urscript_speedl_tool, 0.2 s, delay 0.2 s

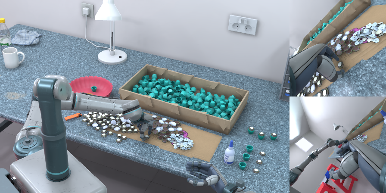R 182 1051 1165, -100 -7 3, 4 -9 100, 59, tips 15 10 122, 21 85 123, 4 84 123, -12 85 120, -28 86 105. L 32 1166 1528, 2 100 0, -48 1 -88, 18, tips 15 -21 122, 15 -72 123, 7 -36 85, -8 -31 77, -18 -32 69. Camera 1186, 1 53 84, 100 -2 0

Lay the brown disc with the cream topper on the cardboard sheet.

speedl(in_tool([0.002, -0.015, -0.015, 0.00, 0.00, 0.00]), a=5) # right
rq_move(92) # right
set_thumb([0.000, 0.000, 0.000]) # right
set_index([0.000, 0.000, 0.000]) # right
set_middle([0.000, 0.000, 0.000]) # right
set_ring([0.000, 0.000, 0.000]) # right
set_little([0.000, 0.000, 0.000]) # right
speedl(in_tool([0.007, 0.033, -0.132, 0.00, 0.00, 0.00]), a=5) # left
rq_move(206) # left
set_thumb([0.000, 0.000, 0.000]) # left
set_index([0.000, 0.000, 0.000]) # left
set_middle([0.000, 0.000, 0.000]) # left
set_ring([0.000, 0.000, 0.000]) # left
set_little([0.000, 0.000, 0.000]) # left
